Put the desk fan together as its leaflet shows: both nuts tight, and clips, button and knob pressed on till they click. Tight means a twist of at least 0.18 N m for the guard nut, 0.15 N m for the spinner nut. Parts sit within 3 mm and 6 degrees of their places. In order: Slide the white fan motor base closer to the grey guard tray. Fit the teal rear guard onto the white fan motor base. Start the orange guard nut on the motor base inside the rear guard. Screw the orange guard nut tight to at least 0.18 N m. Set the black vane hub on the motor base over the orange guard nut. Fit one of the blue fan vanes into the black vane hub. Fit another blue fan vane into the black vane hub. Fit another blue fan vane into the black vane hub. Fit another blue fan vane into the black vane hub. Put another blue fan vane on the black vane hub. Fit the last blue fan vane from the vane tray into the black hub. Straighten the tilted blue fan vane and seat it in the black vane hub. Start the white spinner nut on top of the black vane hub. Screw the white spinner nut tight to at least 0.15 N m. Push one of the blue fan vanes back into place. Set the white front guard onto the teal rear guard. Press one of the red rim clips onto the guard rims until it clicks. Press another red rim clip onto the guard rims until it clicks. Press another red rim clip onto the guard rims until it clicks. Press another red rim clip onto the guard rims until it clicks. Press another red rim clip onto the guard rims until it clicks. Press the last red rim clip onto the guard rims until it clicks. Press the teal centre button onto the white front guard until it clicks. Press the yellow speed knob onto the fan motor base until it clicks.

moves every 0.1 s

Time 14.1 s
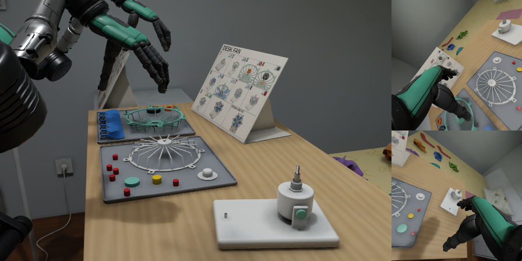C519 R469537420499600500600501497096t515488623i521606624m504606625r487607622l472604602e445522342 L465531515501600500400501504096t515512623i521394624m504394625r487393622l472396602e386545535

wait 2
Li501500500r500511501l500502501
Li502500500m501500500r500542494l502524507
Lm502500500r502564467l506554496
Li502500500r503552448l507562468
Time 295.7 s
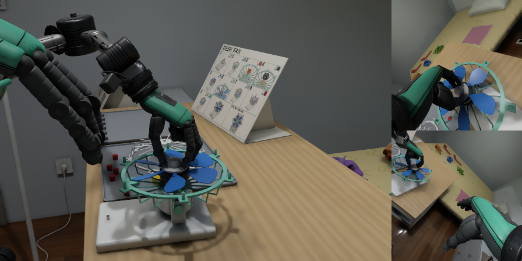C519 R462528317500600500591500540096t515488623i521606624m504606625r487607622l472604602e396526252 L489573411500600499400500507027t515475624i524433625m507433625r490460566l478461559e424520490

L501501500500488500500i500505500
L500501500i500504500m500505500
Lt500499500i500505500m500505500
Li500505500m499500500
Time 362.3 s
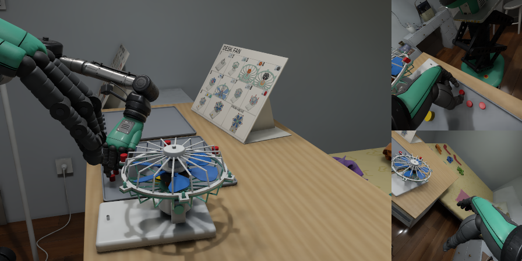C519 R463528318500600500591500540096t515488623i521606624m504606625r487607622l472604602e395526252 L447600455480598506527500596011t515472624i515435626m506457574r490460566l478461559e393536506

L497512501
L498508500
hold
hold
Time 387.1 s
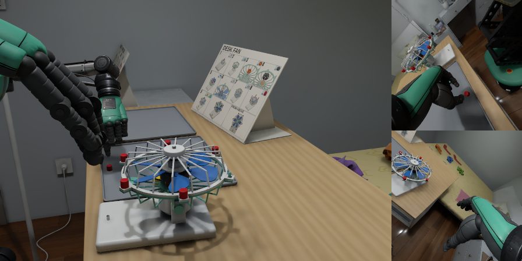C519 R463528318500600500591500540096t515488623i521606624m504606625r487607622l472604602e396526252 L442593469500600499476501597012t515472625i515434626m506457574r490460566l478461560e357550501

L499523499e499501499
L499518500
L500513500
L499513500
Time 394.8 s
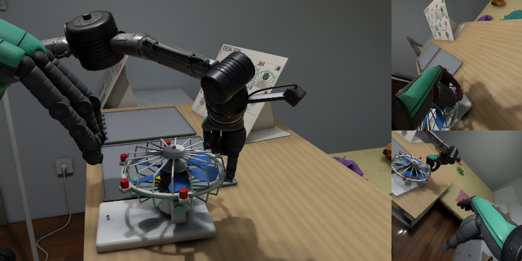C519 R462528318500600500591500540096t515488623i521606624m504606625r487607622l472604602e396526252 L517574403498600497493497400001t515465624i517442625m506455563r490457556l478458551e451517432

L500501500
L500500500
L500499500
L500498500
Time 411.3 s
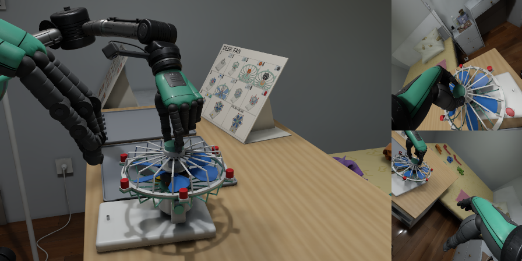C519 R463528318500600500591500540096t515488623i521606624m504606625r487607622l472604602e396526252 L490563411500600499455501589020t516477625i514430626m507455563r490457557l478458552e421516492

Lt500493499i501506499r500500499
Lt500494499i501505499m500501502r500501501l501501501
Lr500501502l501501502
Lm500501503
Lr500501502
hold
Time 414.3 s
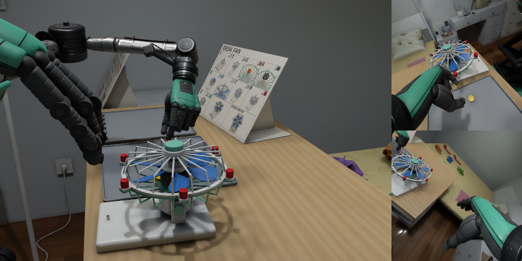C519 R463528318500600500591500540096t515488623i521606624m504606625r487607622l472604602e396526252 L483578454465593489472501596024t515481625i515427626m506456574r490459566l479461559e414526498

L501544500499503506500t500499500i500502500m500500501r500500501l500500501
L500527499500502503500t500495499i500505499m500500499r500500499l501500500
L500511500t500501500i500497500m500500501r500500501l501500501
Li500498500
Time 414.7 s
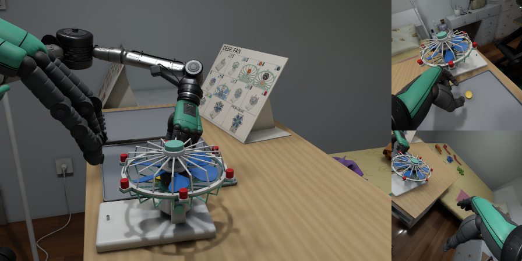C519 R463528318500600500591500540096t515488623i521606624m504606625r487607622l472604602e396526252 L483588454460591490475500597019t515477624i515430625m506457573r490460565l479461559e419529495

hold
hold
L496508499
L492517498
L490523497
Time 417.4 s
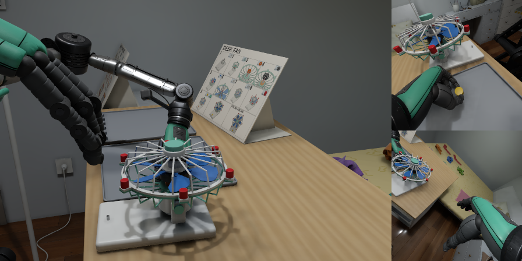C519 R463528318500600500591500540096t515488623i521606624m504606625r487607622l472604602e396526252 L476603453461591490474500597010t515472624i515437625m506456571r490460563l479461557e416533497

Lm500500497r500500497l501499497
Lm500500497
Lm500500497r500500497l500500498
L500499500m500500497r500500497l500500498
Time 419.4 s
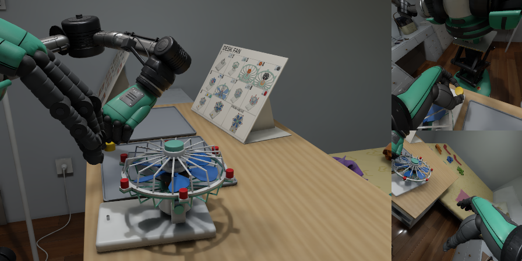C519 R463528318500600500591500540096t515488623i521606624m504606625r487607622l472604602e396526252 L454569421468591526561499579010t515471624i516437625m507455563r490458556l478459551e428521487

L470515442500545501500e547498447
L474519450499548501500e542501443
L480530465499548500500e535509444
L488537480499548500500e525511452
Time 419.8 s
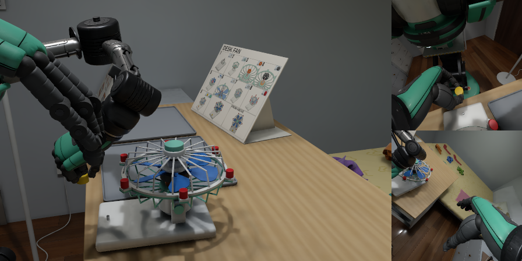C519 R463528317500600500591500540096t515488623i521606624m504606625r487607622l472604602e396526252 L445579403492591540597499522010t515471624i516437625m507455563r490458556l478459551e445521464

L496540493499548500500e518504456
L505535500499548500500e511488460
L516523505500547500500e505476464
L524511507500543500500e501477474
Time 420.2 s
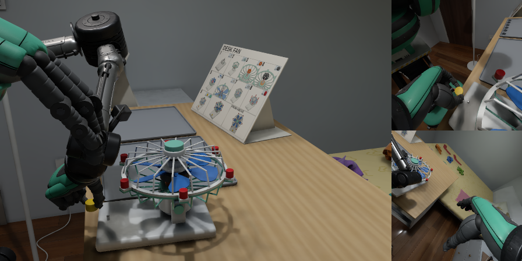C519 R463528318500600500591500540096t515488623i521606624m504606625r487607622l472604602e396526252 L448591403516591538593499463010t515471624i516437625m507455563r490458556l478459551e450518447

L521507506500531500500e500488487
L513509504500518500500e501500495
L506506502e500500499
L502502501500502500500
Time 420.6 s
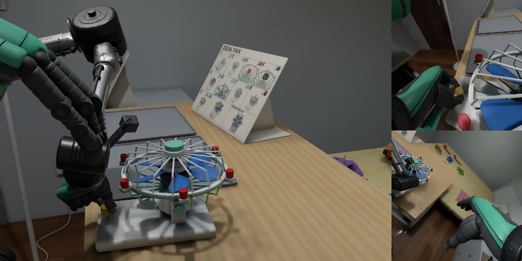C519 R463528318500600500591500540096t515488623i521606624m504606625r487607622l472604602e396526252 L455595405527591531577500436010t515471624i516437625m507455563r490458556l478459551e450516443

Lt503488497i501509498r500499499
hold
hold
L500500500499499500500t500490497i501511497
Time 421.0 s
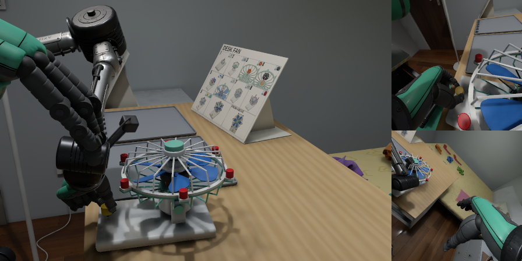C519 R463528317500600500591500540096t515488623i521606624m504606625r487607622l472604602e395526252 L455595405527591531576500436009t517470624i516436626m507455563r490457556l478459551e450516443

L500501499498499501500
L500503499
L500503500
L500503500
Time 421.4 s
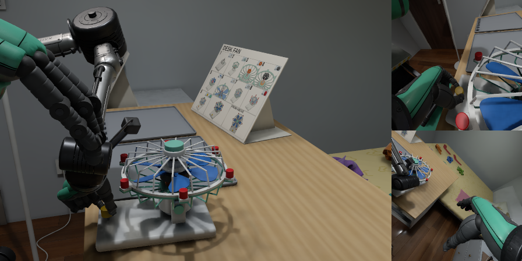C519 R463528318500600500591500540096t515488623i521606624m504606625r487607622l472604602e395526252 L455596405526592530577499436009t517470624i515436625m507455563r490457556l478459551e450516443

hold
L500501500
L500501500
L499502500
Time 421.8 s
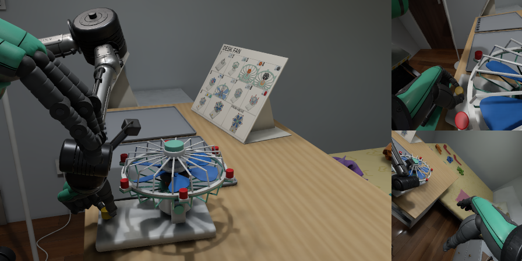C519 R463528318500600500591500540096t515488623i521606624m504606625r487607622l472604602e395526252 L455597405526592530577499436010t517470624i515436625m507455563r490457556l478459551e450517443

hold
L500502500t499490498
L500502500
L500503501
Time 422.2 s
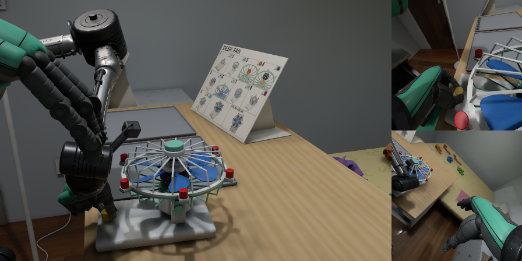C519 R463528318500600500591500540096t515488623i521606624m504606625r487607622l472604602e395526252 L455597404526592530577499436010t516471624i515437625m507455563r490457556l478459551e451517443

L500503501
L500502500
L499502500
hold
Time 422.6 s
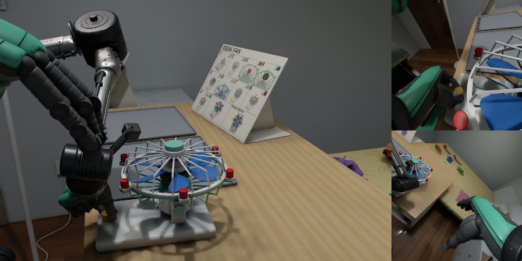C519 R463528318500600500591500540096t515488623i521606624m504606625r487607622l472604602e395526252 L455598405526592530577499436010t516471624i515437625m507455563r490457556l478459551e451518443

L500499500
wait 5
L499499500
L499498500t499489497
hold
hold
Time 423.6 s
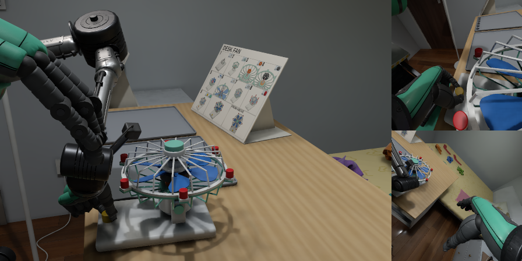C519 R463528318500600500591500540096t515488623i521606624m504606625r487607622l472604602e395526252 L455598405526592530577499436012t515473625i515436626m507455563r490457556l478459551e451518443

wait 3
Lt500494499i501505499
Lt501500500i500501500
Lt500501500i500499500
Lt500501500i500498500
Lt500502500i500498500
Lt500502500i500497500
Lt500504500i500495500m500501504r500502504l500500502
Lt500502500m500501506l500501503
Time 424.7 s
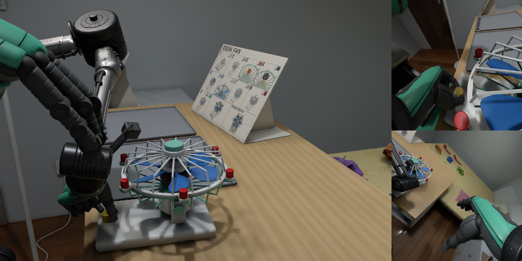C519 R463528318500600500591500540096t515488623i521606624m504606625r487607622l472604602e395526252 L455598405526592530577499436017t515476625i515432626m507456565r490458557l478459552e451518443

Lm500500506r500502507l501502506
Lm500500506
L498495499m500500506r500500504l500500503
L494486496m500501504r500500502l500500502e498490499
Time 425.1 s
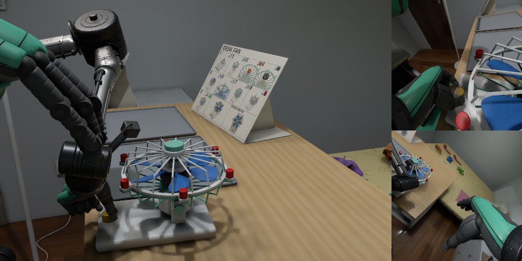C519 R463528318500600500591500540096t515488623i521606624m504606625r487607622l472604602e395526252 L455597404526592530577499436018t515476625i515430626m507456572r490459563l479460557e451518443

L483477494t500504500i500496500m500500502r500500502l500500502e496481498
L467471492t500510500i500490500m500500501r500500502e495478499
L456467492t500515500i500485500e495481500
L451465492e495480498
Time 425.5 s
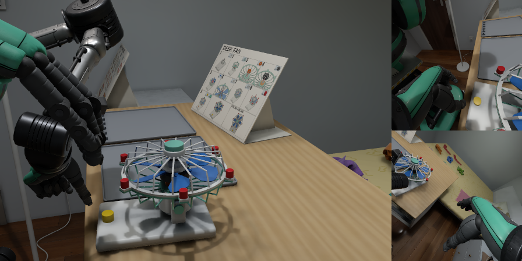C519 R463528317500600500591500540096t515488623i521606624m504606625r487607622l472604602e396526252 L440584401526592529577499436035t515488625i515418626m507457574r490459566l479460559e449510443

L456468493e494482496
L466476494e496487496
L479486496e498493497
L491494499l500501501
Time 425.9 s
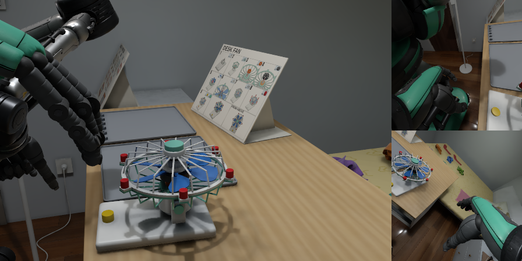C519 R462528317500600500591500540096t515488623i521606624m504606625r487607622l472604602e395526252 L428575399526592530577499436042t515492625i515414626m507457574r490459566l479460559e447504441

hold
hold
hold
hold
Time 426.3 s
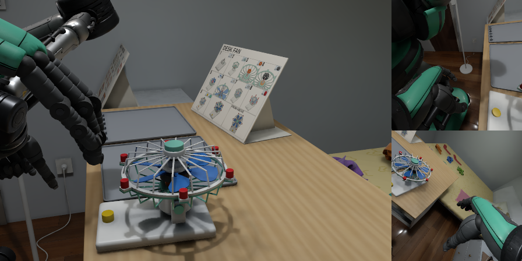C519 R463528318500600500591500540096t515488623i521606624m504606625r487607622l472604602e395526252 L428575399525592530577499436042t515492625i515414626m507457574r490459566l478461560e447504441

hold
hold
hold
hold
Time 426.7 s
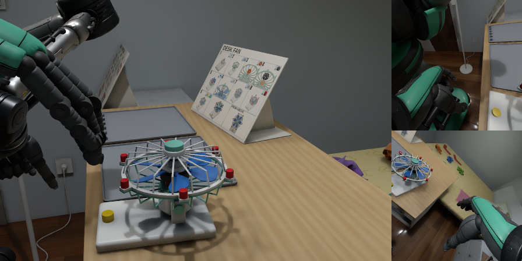C519 R463528318500600500591500540096t515488623i521606624m504606625r487607622l472604602e395526252 L428575399525592530577499436042t515492625i515414626m507457574r490459566l478461560e447504441

done
